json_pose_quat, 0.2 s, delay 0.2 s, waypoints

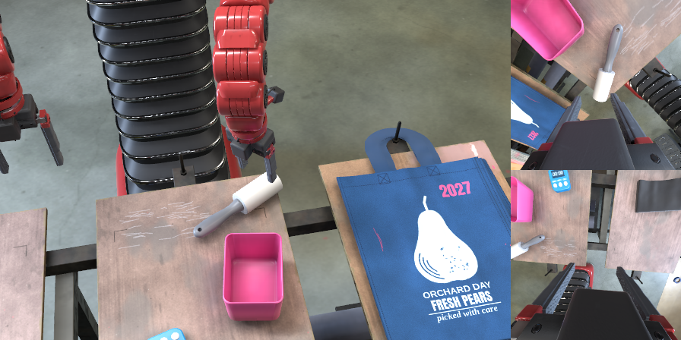R 681 -209 300, 0 0 -100, 0 -100 0, 80. L 655 184 153, -11 11 -99, -69 -73 0, 56. Camera 1407 65 1106, -62 9 -78, 18 98 -2
{"right": {"position": [0.681, -0.209, 0.300], "rotation": [0.000, 1.000, -0.001, -0.001], "gripper": 0.080}, "left": {"position": [0.655, 0.184, 0.153], "rotation": [0.031, -0.926, 0.368, 0.073], "gripper": 0.056}}

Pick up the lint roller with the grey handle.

{"left": {"position": [0.657, 0.124, 0.082], "rotation": [0.051, -0.868, 0.486, 0.094]}}
